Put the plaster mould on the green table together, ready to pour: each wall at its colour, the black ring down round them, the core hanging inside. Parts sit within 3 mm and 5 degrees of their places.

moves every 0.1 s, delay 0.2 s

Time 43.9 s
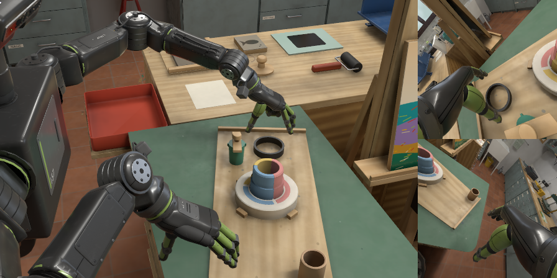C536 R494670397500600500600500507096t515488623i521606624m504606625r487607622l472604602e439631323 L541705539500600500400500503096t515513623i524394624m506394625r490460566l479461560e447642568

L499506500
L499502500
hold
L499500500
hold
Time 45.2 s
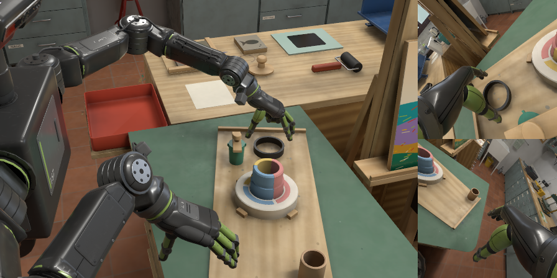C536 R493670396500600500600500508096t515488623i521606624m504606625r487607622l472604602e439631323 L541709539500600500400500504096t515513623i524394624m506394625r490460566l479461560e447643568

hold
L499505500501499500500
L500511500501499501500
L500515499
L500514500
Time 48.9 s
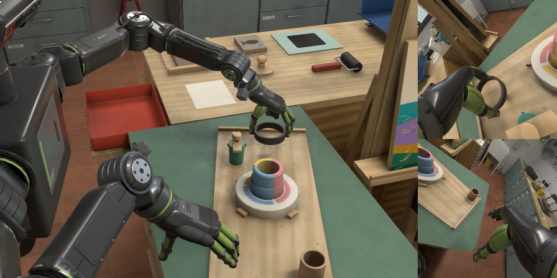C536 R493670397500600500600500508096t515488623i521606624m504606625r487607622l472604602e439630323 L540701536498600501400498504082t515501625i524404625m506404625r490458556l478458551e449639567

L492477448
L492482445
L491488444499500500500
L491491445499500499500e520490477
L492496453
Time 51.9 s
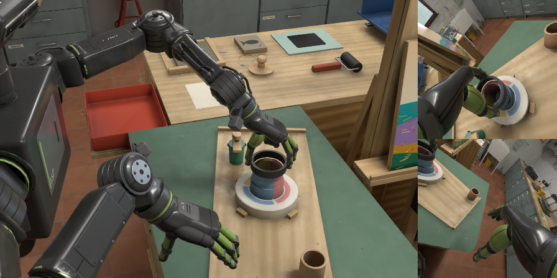C536 R493670396500600500600500508096t515488623i521606624m504606625r487607622l472604602e439631323 L534693488499600502400499504082t515501625i524404625m506404625r490458556l478458551e465633550

L499514501
L499510501
L499507501
L499504501
L499502501
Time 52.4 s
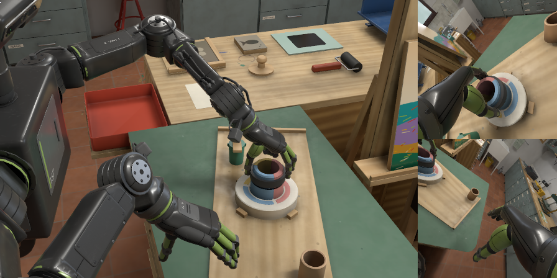C536 R494670396500600500600500508096t515488623i521606624m504606625r487607622l472604602e439630323 L534701488499600502400499504082t515501625i524404625m506404625r490458556l478458551e465637549

L499501500
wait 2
L498501501
hold
Lt500487501i499508501m501507500r500499500
Lt500496500i500503500m500502500
L499500501t500501500i500499500m500499500r500501500
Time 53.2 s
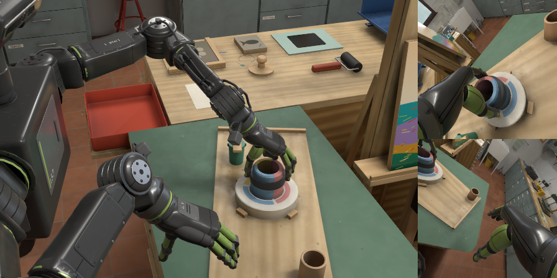C536 R493670396500600500600500507096t515488623i521606624m504606625r487607622l472604602e439630323 L534702488499600502400499504083t515502624i524404625m506404625r490458556l478458551e466637549

L499499501t500503500i500497500m500497500r500501500
L499497501t500504500i500498501m500495500
L499490501t500509499i500491499m500491500r500500503l500501501
L498481501i500493499m500493500r500501504l500502505
L498474501t500504499r500501507l500501504
L499472500
L499481500r500500504l500500502
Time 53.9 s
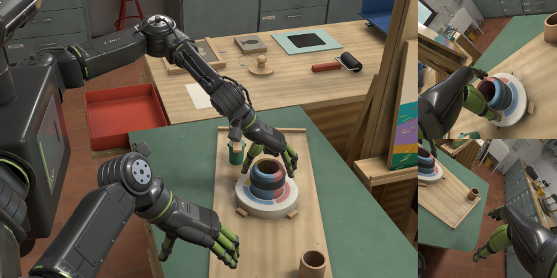C536 R494670396500600500600500508096t515488623i521606624m504606625r487607622l472604602e439630323 L534698488499600502400498504096t515511623i524394624m506394625r490459559l478460553e465636549

hold
Lr500500502
Ll501500502
hold
hold
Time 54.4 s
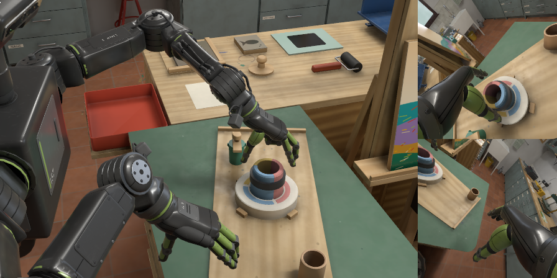C536 R494670396500600500600500507096t515488623i521606624m504606625r487607622l472604602e439630323 L534691488499600502400499504096t515512623i524394624m506394625r490460566l478460558e465633550

L497493505t500483501i500512501m500512500l500501501
L495487510e494491506
L490485521t500486501i500512500m500512500
L485489532499499499500t500487500i500511500m500512500
L481494541499498499500t500492500i500512500m500512500
L478498547t500494500i500510500m500511500
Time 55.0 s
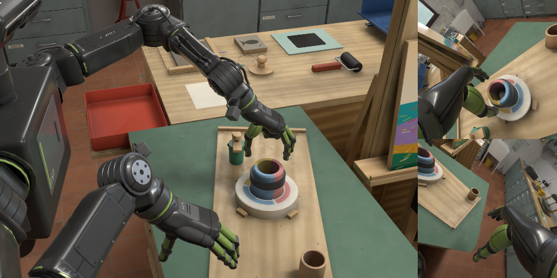C536 R493670396500600500600500508096t515488623i521606624m504606625r487607622l472604602e439631323 L532686494499600502400499504071t515494624i524409625m506408625r490460566l478461559e458630557

L477503549500498500500t500497500i500505500m500505500e463504532
L478506547499498500500i500501500m500501500
L481508539t501492499i500503499m500503499r500500498l500500499
L485508531500499500500t500498500i500502500m500502500r500500499l501500500
L490508520t500502500i500500501m500501500r500500501
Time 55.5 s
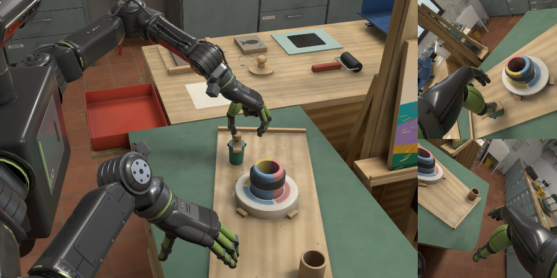C536 R493670396500600500600500508096t515488623i521606624m504606625r487607622l472604602e439631323 L521687516500600500400500501051t515486624i524420625m506419625r490460566l478461559e443633571

L494507512i500499500r500500501l500500501
L497505506i500499500
L498502502
L498501501
hold
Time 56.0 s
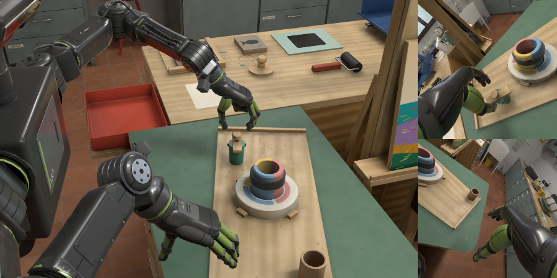C536 R493670396500600500600500507096t515488623i521606624m504606625r487607622l472604602e439631323 L517692526500600500400500500050t515486624i524421625m506421625r490460566l478461560e434636576

L499499500
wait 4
L499499499
hold
hold
hold
L499505499500500501500t500495500i500505500m500505500
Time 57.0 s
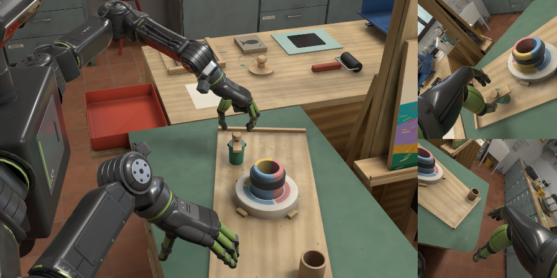C536 R493670396500600500600500508096t515488623i521606624m504606625r487607622l472604602e439631323 L517692526500600500400500500050t515486624i524420626m506421625r490460566l478461560e434636576

L500511498
L500515498500499501500t500495500i500506500m500505500
L500515499500499501500t500496500i500506500m500505500
L499512500t500496500i500506500m500505500
L499507500t500496500i500506500m500505500
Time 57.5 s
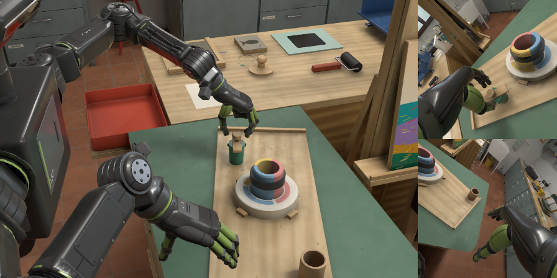C536 R493670396500600500600500507096t515488623i521606624m504606625r487607622l472604602e439631323 L517697526498600500400498499039t515481624i524427626m506427625r490460566l478461560e435637575

L499503500t500496500i500506500m500505500
L499501500t500496500i500506500m500505500
Lt500496500i500506500m500505500
Lt500496500i500506500m500505500
Lt500496500i500506500m500505500
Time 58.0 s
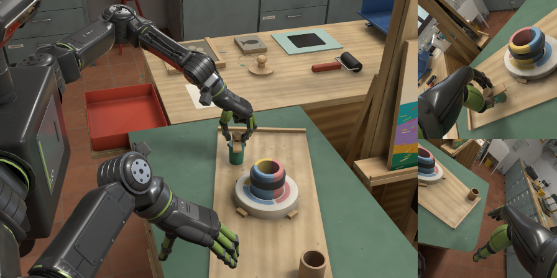C536 R493670396500600500600500508096t515488623i521606624m504606625r487607622l472604602e439631323 L517700526498600500400498499023t515474624i524437626m506435625r490460566l478461560e436639575

Lt500495500i500506500m500505500
Lt500496499i499503499m500502499
Lt501488496i499505497m500505497r500500498l501499498
L499498500t502480494i498508496m500508496r500500497
L499495500t502478493i498510496m500510496r500500497l501500497e501495499
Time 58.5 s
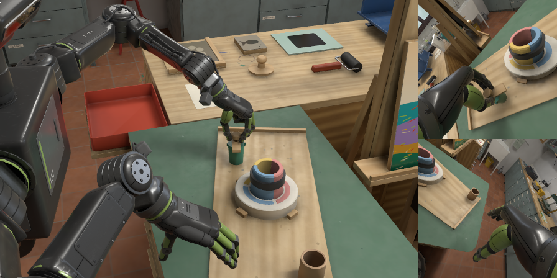C536 R493670396500600500600500508096t515488623i521606624m504606625r487607622l472604602e439631323 L517700526498600500400498499017t515472625i524442626m506439626r490460566l478461560e436639575

L499491500i498511496r500500497l500500497
L499488499m499511495r500500497
L498485500r500500497l500500498
L499482500r500500497l501499498
L499484500
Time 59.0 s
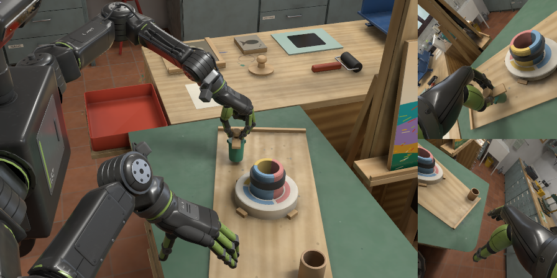C536 R493670396500600500600500508096t515488623i521606624m504606625r487607622l472604602e439631323 L517697525498600500400498499015t515470624i524442625m506439625r490460561l479460555e436637575

L499488500r500499497l500499498
L499493500
hold
Lt504480493r499499499l500499498
hold
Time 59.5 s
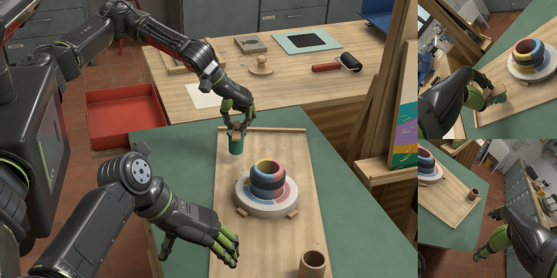C536 R493670396500600500600500507096t515488623i521606624m504606625r487607622l472604602e439631323 L517691526498600500400498499015t514470624i524442625m506439625r491459557l479459552e435635575

L499497499
L500490498r500498499
L501481496
L504472487
L509467477
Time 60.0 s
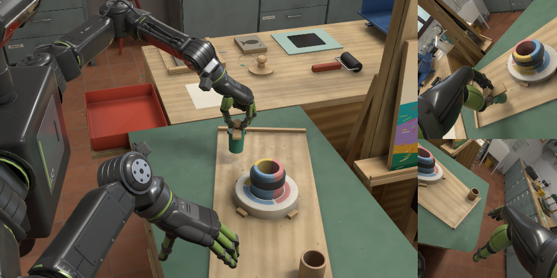C536 R493670397500600500600500507096t515488623i521606624m504606625r487607622l472604602e439631323 L517689525498600500400498499015t515470624i524442625m506439625r490457556l478458551e435635575

L515466464501500499500e529480479
L519470454e536478471
L522476448501499499500e540479463
L523483448500499499500
L519490455
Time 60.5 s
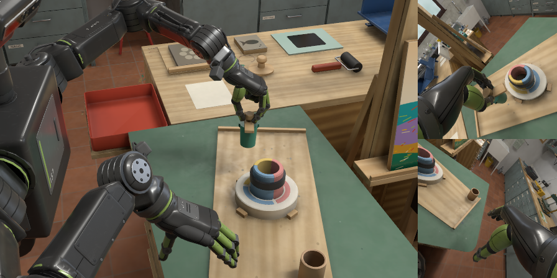C536 R494670396500600500600500507096t515488623i521606624m504606625r487607622l472604602e439630323 L525673508499600501400499499015t515470624i524442625m506439625r490457556l478458550e447627566

L514495464500500499500
L509500476
L506502485500500499500
L503502493
L501501498
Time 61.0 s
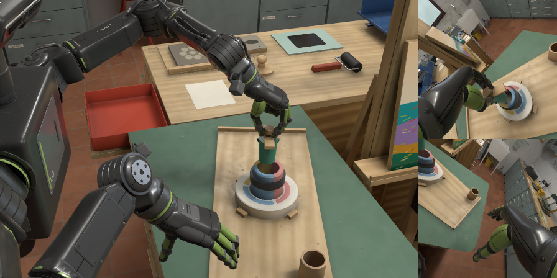C536 R493670396500600500600500508096t515488623i521606624m504606625r487607622l472604602e439630323 L534671488500600502400500498015t515470624i524442625m506439625r490457556l478458550e462622549

L499500500
hold
L498499501
hold
L499499501
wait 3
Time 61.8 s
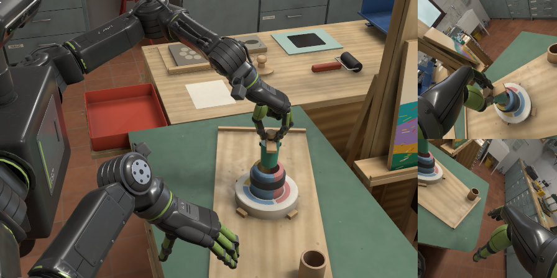C536 R493670396500600500600500507096t515488623i521606624m504606625r487607622l472604602e439631323 L535672487500600501400500498015t515470624i524442625m506439625r490457556l478458550e464623548

hold
L498499502
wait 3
L499502501500501500500
L500507502
L500512502500501500500
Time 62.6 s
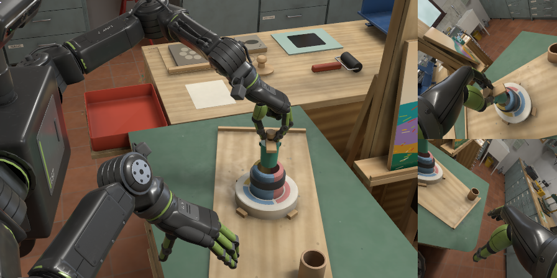C536 R493670396500600500600500508096t515488623i521606624m504606625r487607622l472604602e439630323 L535672487500600502400500499015t515470624i524442625m506439625r490457556l478458550e464623548

L499516501500501500500e501506501
L499521501e502507500
L499523501t503481494i497512496m500512495e502511501
L498522501e503510499
L499518501
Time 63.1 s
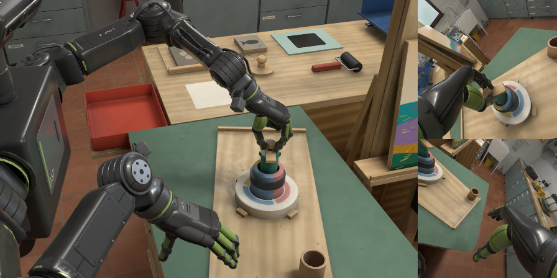C536 R493670396500600500600500508096t515488623i521606624m504606625r487607622l472604602e439630323 L535682487500600502400500500015t515470624i524442625m506439625r490457556l478458550e464627548

L499513500
L498510501
L499507501
L499505501
L499503501
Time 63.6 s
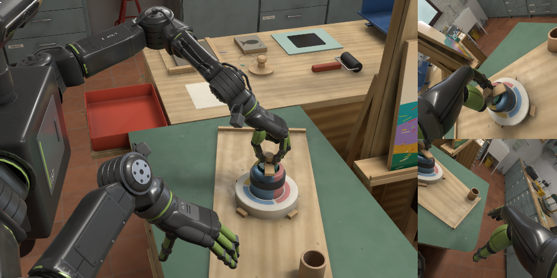C536 R493670396500600500600500508096t515488623i521606624m504606625r487607622l472604602e439631323 L535690487500600502400500500015t515470624i524442626m507439625r490457556l478458550e465630548

L499502501
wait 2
L499501501t502485496i498508497m499508496
Lt501495499i499503499m500503499
L498500501t500501500i500499500m500499500
L498498501t500503500i500496500m500497500
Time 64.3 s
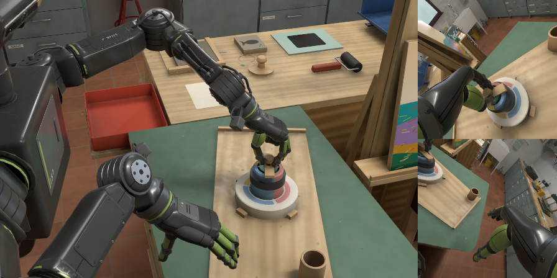C536 R493670396500600500600500507096t515488623i521606624m504606625r487607622l472604602e439631323 L535691487500600502400500500015t515471624i524443625m506440625r490457556l478458550e465631548

L496491503t500504500i500494500m500495500
L493482506t500516500i500483500m500484500r500502504l500502504
L484473512t500519500i500475499m500479500r500501503l500501503
L474468518t500513500i500477499r500502506l500502505
L464466526i500490500m500493500r500501504e471483528
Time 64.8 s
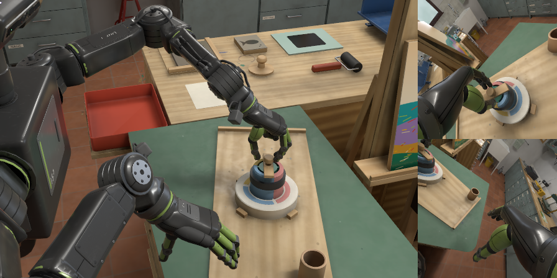C536 R494670396500600500600500508096t515488623i521606624m504606625r487607622l472604602e439631323 L532685490500600502400500500047t515486625i524425625m506423625r490458559l478460553e462629552

L458469531i500499500r500500504l500500502
L461475529r500500502l501500502
L468482524r500500502
L477488517i500501500r500500502l500500502
L485492511r500500502l500500502
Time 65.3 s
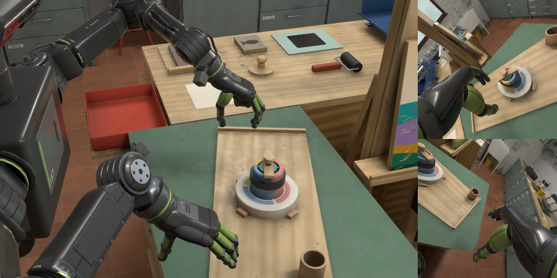C536 R493670396500600500600500507096t515488623i521606624m504606625r487607622l472604602e439631323 L513670503501600501400501500061t515491624i524415625m506416625r490459564l479461557e445624567

L491496506r500501501
L495497503r500501501
hold
hold
hold
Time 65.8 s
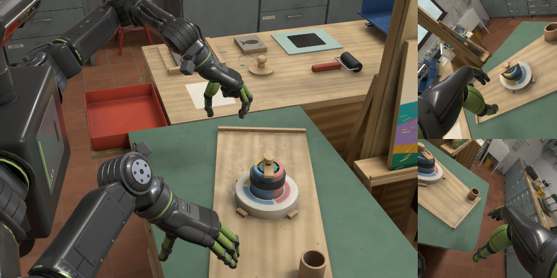C536 R494670396500600500600500507096t515488623i521606624m504606625r487607622l472604602e439631323 L509668507500600502400500500061t515491624i524416625m506416625r490460566l478461559e441624570

hold
hold
hold
hold
hold
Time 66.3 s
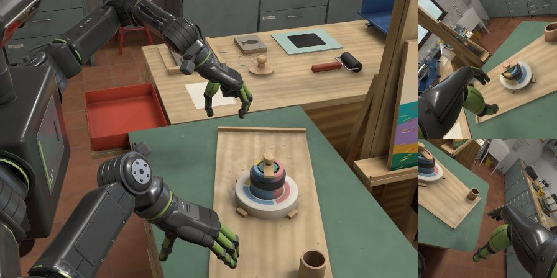C536 R493670396500600500600500508096t515488623i521606624m504606625r487607622l472604602e439631323 L509668507500600502400500500061t515491624i524416625m506416625r490460566l478461559e441624570

hold
hold
hold
hold
hold
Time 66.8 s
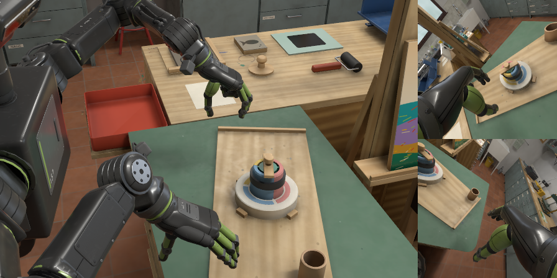C536 R493670396500600500600500508096t515488623i521606624m504606625r487607622l472604602e439631323 L509668507500600502400500500061t515491624i524416625m506416625r490460566l478461559e441624570

done
